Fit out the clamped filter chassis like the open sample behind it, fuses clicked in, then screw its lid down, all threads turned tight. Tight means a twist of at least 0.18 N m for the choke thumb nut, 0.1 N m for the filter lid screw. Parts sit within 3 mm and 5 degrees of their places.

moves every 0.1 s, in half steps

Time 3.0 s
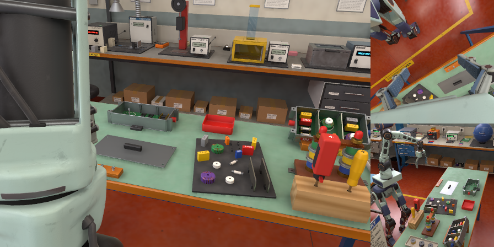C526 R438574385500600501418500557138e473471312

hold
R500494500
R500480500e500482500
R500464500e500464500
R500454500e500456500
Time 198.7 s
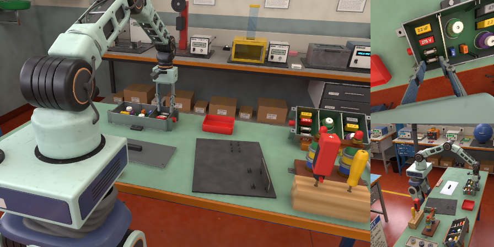C526 R482621536501600500403501525044e457507463

hold
R500502500500500500460
R500500500500500500460
R500500500500500500460
R500500500500500500466
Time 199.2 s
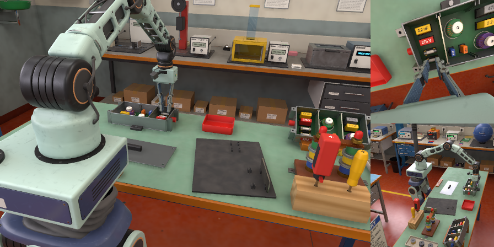C526 R482621536501600500403501525014e457507463

hold
hold
hold
R500508500
R500514500
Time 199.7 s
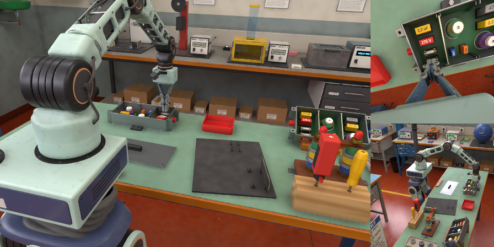C526 R482621536501600500403501525000e457508463

R500520500
R500522500
R500522500
R500524500
hold
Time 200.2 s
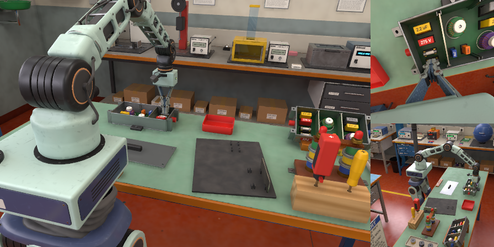C526 R482624536501600501403501525000e457510464

R498524498
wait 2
R498532498
R498540498
R498546498
R498554498
hold
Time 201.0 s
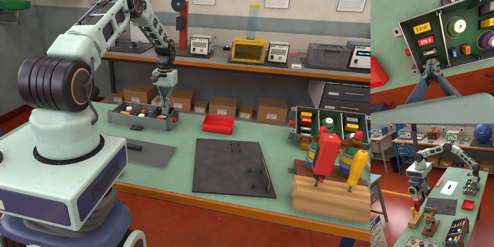C526 R482624536501600502403501525000e457510465

hold
R498540498496500502500
R500520498e494504502
R502484494
R507448486
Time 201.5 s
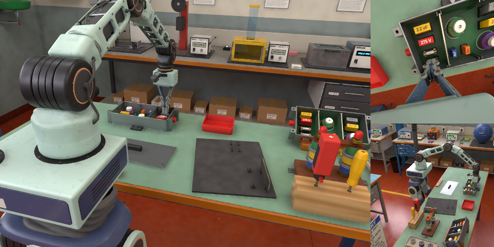C526 R482623535500600500403500525000e456509464

R523422469500498500500
R538428452500496500520
R551454437
R560472425498498500500
R564482417498496500500
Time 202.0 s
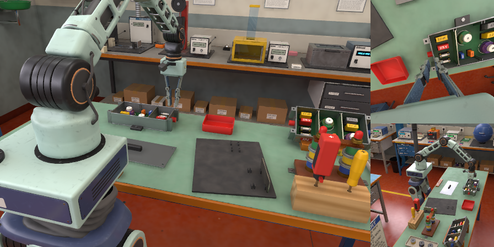C526 R491609524500600500403500523017e460493454

R562486419500496500500
R564488417500496500500
R566486417
R566486417498496500500
R562488419
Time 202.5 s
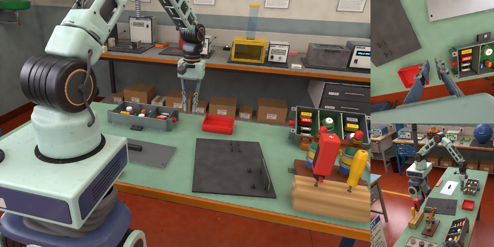C526 R511604499500600501402500519020e469482441

R566488417498496500500
R566488417
R564488417500496500500
R564488417
R566486417498496498500
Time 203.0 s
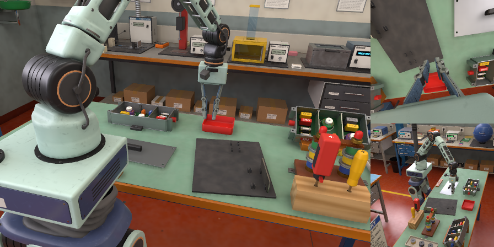C526 R527601478500600501401500516020e477477429

R564486419
R564486419500496500500
R564488417
R564488417500498500500
R566486417498496498500
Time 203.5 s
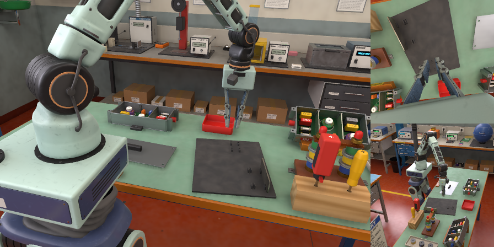C526 R546597453500600500401500513020e484475418

R566486417
R564490421500496500500
R562504423
R559520427500498500500
R547540440
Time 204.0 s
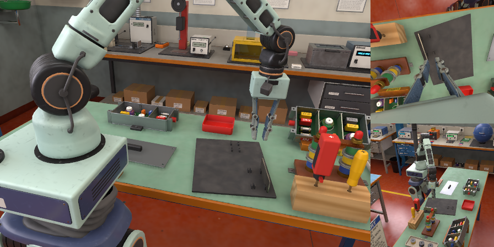C526 R561596433500600500401500510020e493478410

R534556454498498498500
R521560473
R509552488
R504536496
R500524500
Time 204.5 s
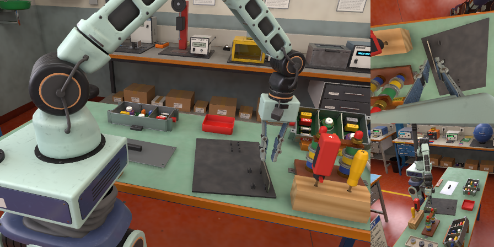C526 R568610424501600499400501509020e501485409

hold
hold
R500500500
hold
R500502500
R500510498502498500500
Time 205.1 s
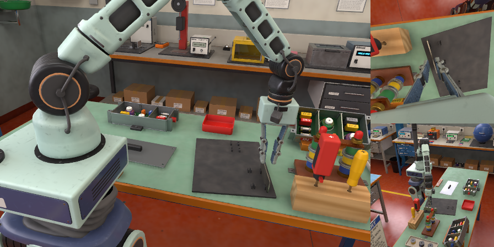C526 R568612424501600499400501509020e502486409

R498522498
R500536498
R500542500500500502500
R500534500
R500522498
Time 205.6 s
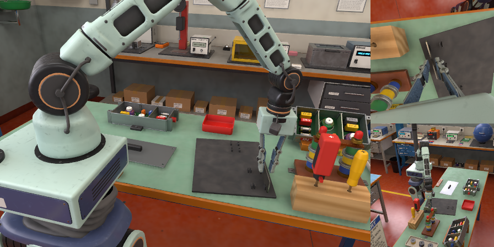C526 R568620424500600500400500508020e505490409

hold
R500504500
hold
R500500500500500500480
hold
hold
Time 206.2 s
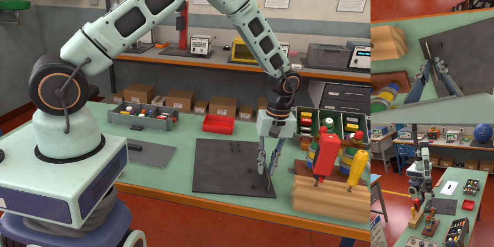C526 R568622424500600500400500508018e506491409

hold
hold
hold
hold
hold
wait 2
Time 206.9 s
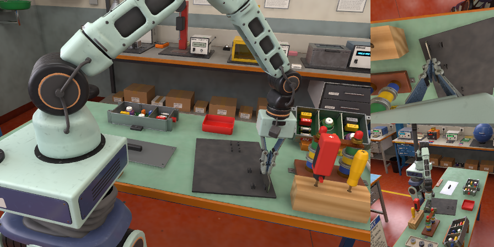C526 R568622424500600500400500508002e506491409

R500484502
R498464502
R487440511
R473428523
R456432540500502500500e445454517
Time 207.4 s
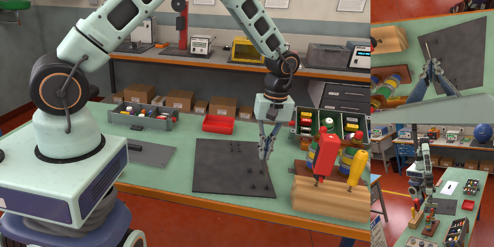C526 R565610427501600501400501508002e500484409

R441450553
R429472564500502500500
R421484570500504500500
R419490570500504502500
R419490572500504502500
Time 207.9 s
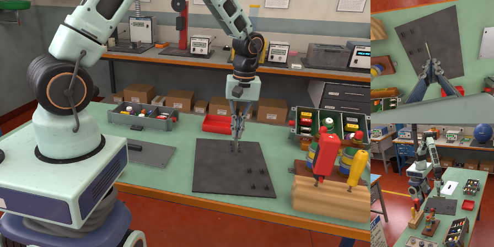C526 R546602444501600501401501511002e485475416

R421490572
R419490572500502502500
R419488572500504502500
R421490570500504500500
R420490574500504500500
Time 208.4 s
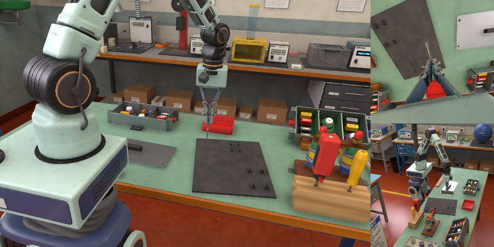C526 R522599465501600501401501514002e473471422

R418490574
R419490572500502502500
R419490572500504502500
R419490570
R419490572502504500500
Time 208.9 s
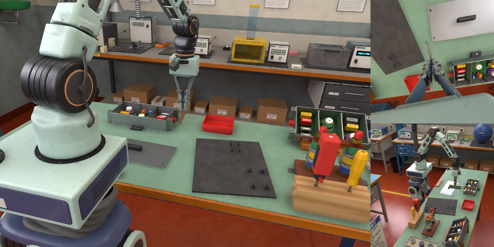C526 R502597483501600500401501517002e462471429

R421490572
R418490574500502500500
R418490574500504500500
R421490570
R421490570502502502500
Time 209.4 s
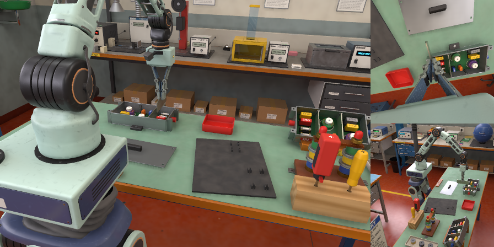C526 R478594505501600500402501520002e452473437

R419490572500504502500
R421490572500504500500
R421492572
R423502570502502500500
R429516564502504500500
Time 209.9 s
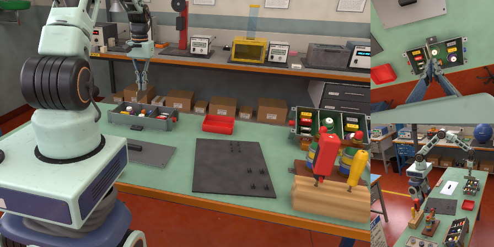C526 R457593524501600500403501523002e443481447

R441538553
R456556540502502502500
R473562525
R489554513
R496536502
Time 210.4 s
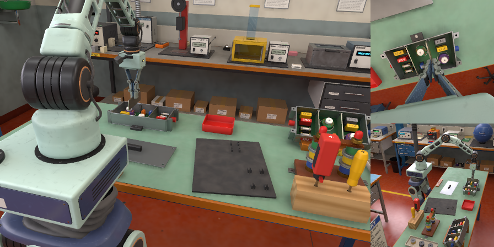C526 R448606532500600501403500525002e439491456

R500524500500500500500
hold
hold
hold
R500500498
hold
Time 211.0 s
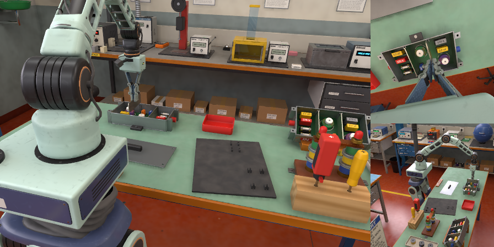C526 R448608532500600501403500525002e439493457

R500504498
R498508498
R498516498
R500522500
R500520500
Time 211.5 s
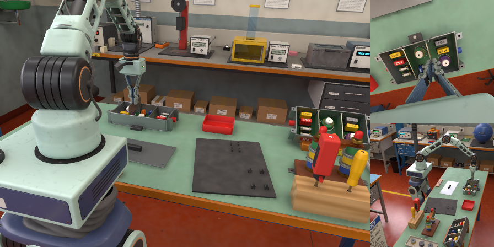C526 R448612532501600501403500525002e439494458

R500514500
hold
hold
hold
R500502500
R500506500
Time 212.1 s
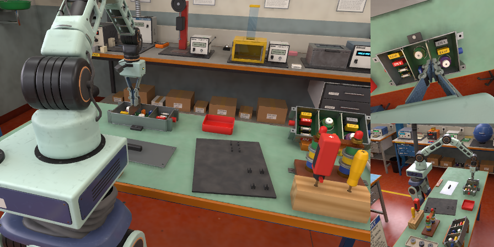C526 R448614532500600501403500525002e439495459

R500518500
R500526500
R500532500
R500530500
R500524500
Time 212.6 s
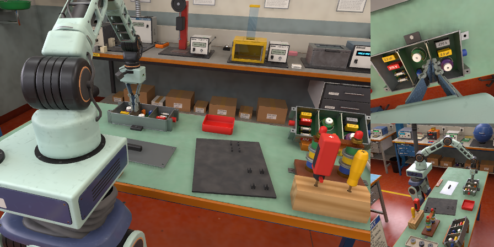C526 R448620532500600500403500525002e440499461

R500514500
hold
R500504498
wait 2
R500504500500500500510
R500504500500500500508
